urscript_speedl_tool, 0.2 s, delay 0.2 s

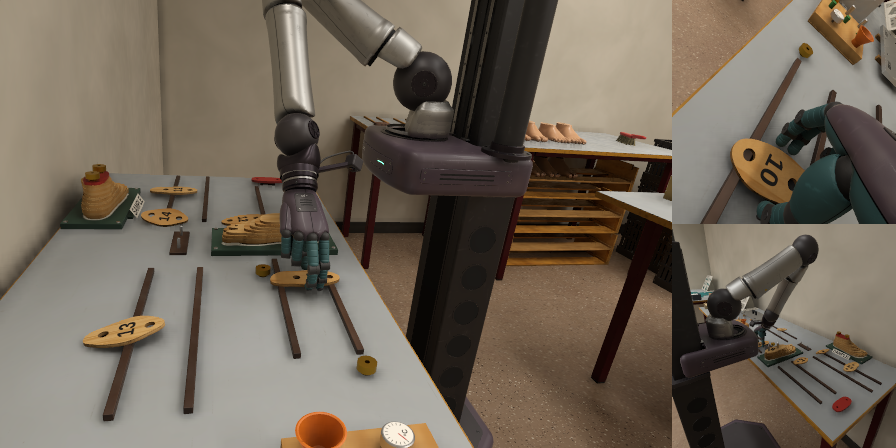R -9 355 697, 0 100 0, 26 0 -96, 56, tips 15 11 124, 24 83 126, 6 82 125, -10 40 66, -22 39 59. Base. Camera 378, 3 35 93, 100 -10 0

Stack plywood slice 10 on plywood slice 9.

speedl(in_tool([0.000, 0.000, 0.000, 0.00, 0.00, 0.00]), a=5)
rq_move(140)
set_thumb([0.000, 0.011, 0.000])
set_index([0.000, -0.020, 0.000])
set_middle([0.000, -0.015, 0.000])
set_ring([0.000, 0.000, 0.000])
set_little([0.000, 0.000, 0.000])
set_base([0.000, 0.000, 0.00])
